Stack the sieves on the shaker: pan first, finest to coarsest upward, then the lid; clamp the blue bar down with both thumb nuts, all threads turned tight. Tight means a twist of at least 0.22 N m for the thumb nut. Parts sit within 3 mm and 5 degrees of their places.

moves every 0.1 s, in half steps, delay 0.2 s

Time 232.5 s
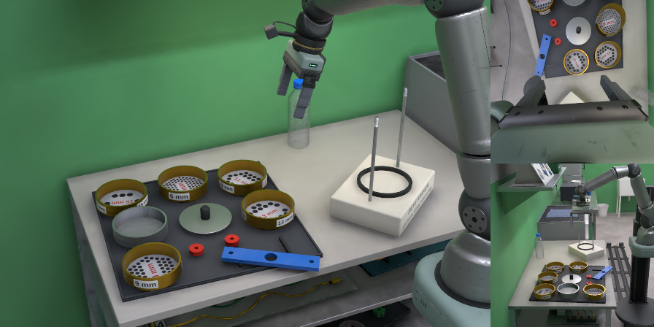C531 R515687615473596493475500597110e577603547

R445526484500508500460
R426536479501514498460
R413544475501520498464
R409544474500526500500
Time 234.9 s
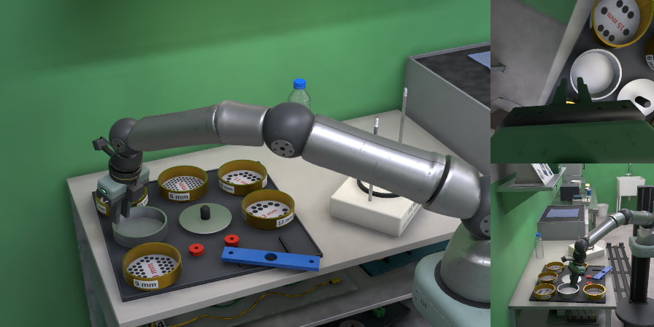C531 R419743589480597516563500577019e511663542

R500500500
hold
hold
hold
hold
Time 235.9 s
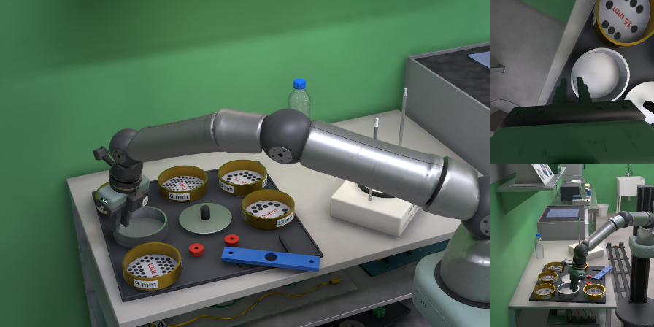C531 R419749589480597516563500577019e510666542

R498526499
R500516500
R500506500
hold
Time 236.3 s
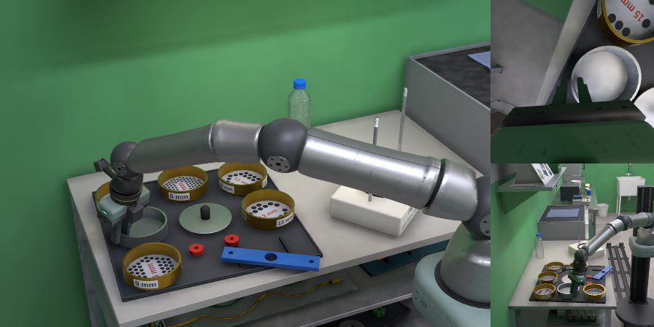C531 R418756589480597516563500577019e509671543

R500502500
R500500500501500498481
R500500500
R500500500500500500500
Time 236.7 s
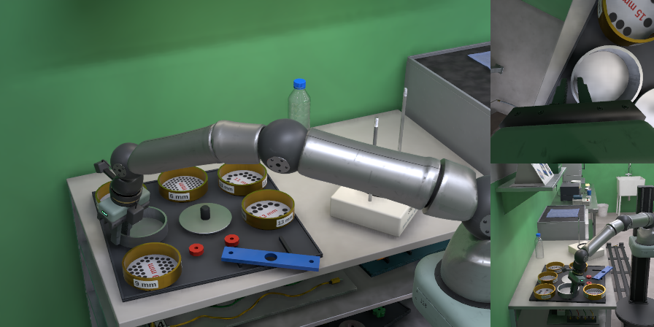C531 R418756589480597516563500577016e509672543

hold
hold
hold
R500484500
R503468500
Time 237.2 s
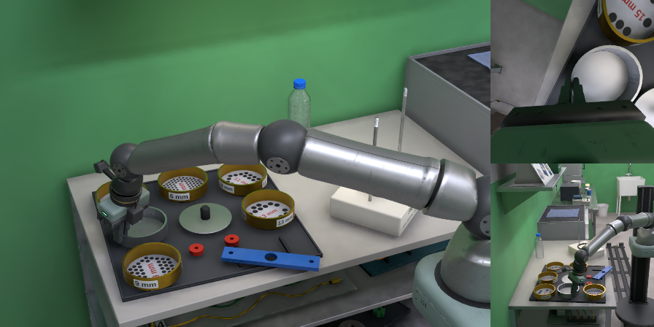C531 R418756589480597517564500577004e508672543

R528454498500502500500
R558450500500506500500
R583450505500514500500
R596460517500522497500
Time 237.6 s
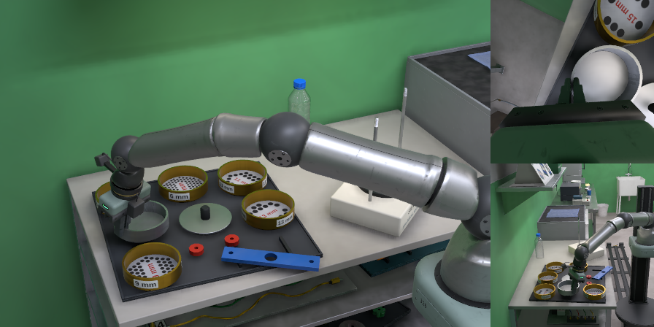C531 R421751589480597517564500577004e510665542

R599470529500530497500
R595478540501536498500
R593484548501538498500
R592486553500536500500
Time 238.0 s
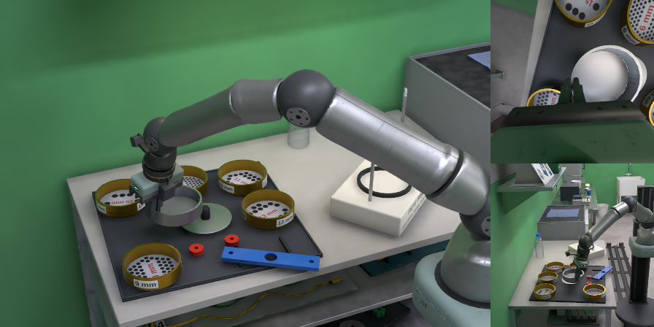C531 R440742592483597519575500566004e518644537

R592490556500536500500
R591492554500536497500
R590492551500538497500
R593494551500538500500
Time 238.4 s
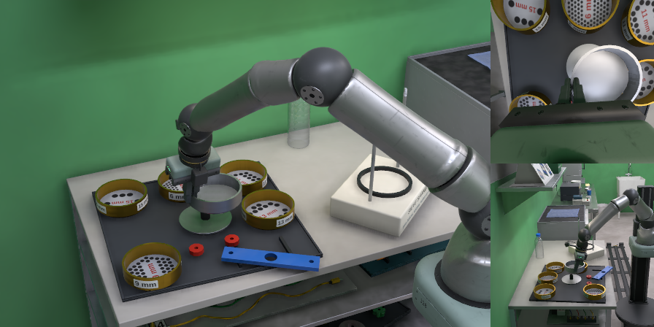C531 R461739603488596523591501542004e524635537

R592496550500536500500
R592496550501536498500
R593496548501536498500
R594496547500536500500
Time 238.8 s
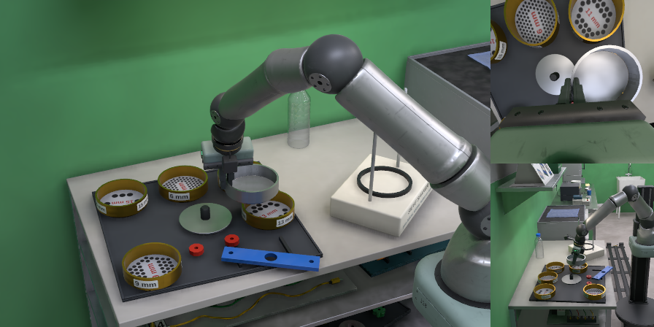C531 R481738615496597525599501515004e529630540

R594498550498538499500
R593498548498538499500
R593498546501536498500
R594498544501536498500
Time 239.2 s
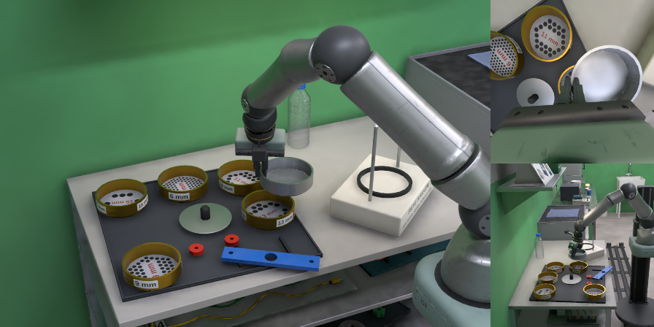C531 R502737625503597525599500487004e532628544

R594498544500536500500
R595498542498536499500
R598498537500536497500
R599498532501536498500
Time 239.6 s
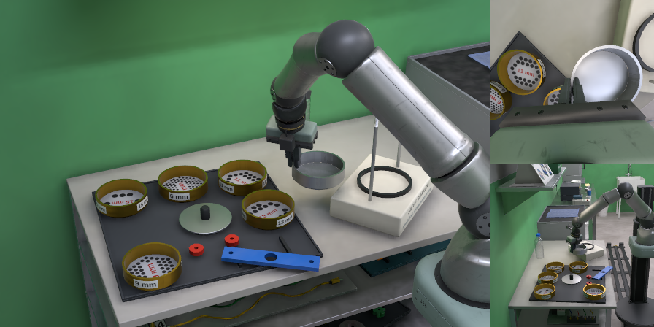C531 R522737635510597524592500460004e535628550

R602498522500536500500
R605498513500532500500
R595498503500524500500
R580498493500514500500
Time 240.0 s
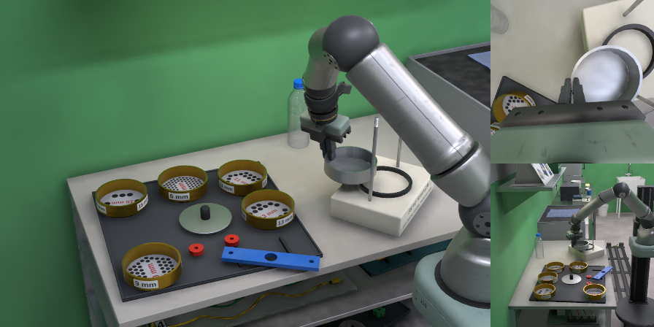C531 R544736642516597520577500436004e538628556

R556500490500506497500
R533500492500502497500
R514500496
hold
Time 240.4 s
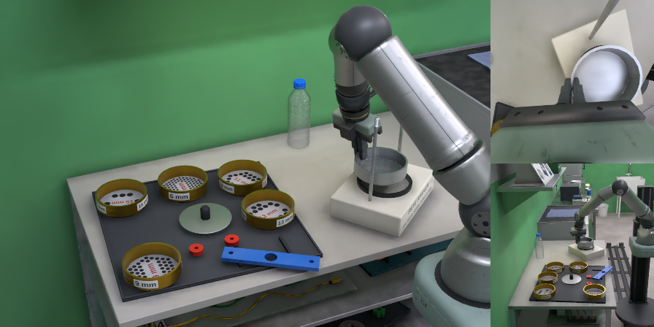C531 R562736642519597518569500427004e543625559

hold
hold
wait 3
R502508501
R503518500
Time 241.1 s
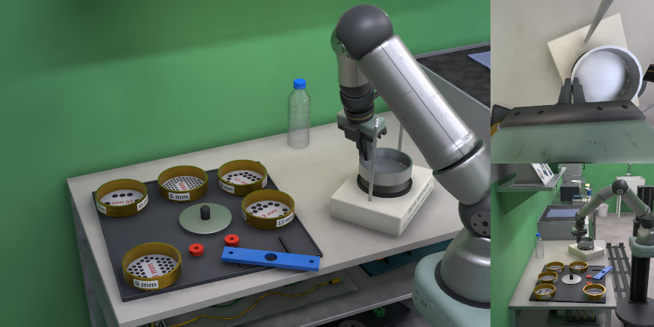C531 R564736641519596518569500427004e544625559

R503522500499500502500
R503522500
R502520501
R500514500
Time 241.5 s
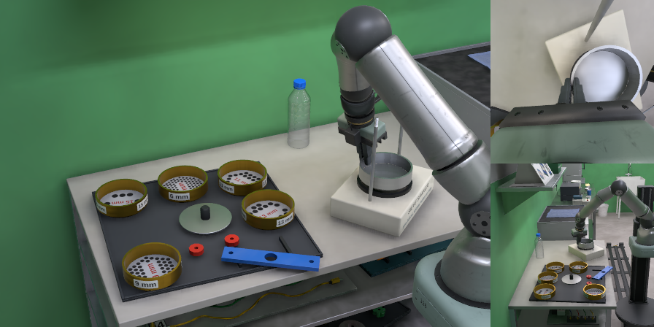C531 R564740641519597518569500427004e544626561

R498508499
R498506499
hold
R500506500
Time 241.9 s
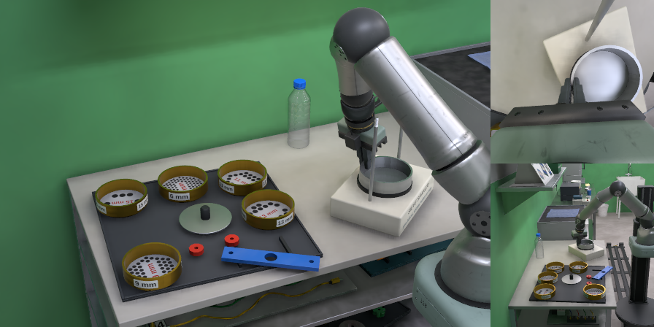C531 R564742641519597518569500427004e543627562

hold
hold
hold
R498506499500500500514
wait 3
